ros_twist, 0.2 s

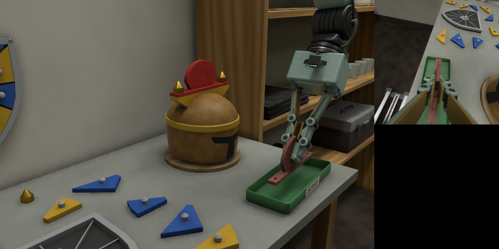R 420 529 92, -5 57 -82, 100 8 0, 7. Camera 49 1241 420, 68 -67 -32, -71 -71 -3

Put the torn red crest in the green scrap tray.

twist: {linear: {x: 0.001, y: -0.006, z: -0.021}, angular: {x: 0.00, y: 0.00, z: 0.00}}
gripper: {position: 0.007}
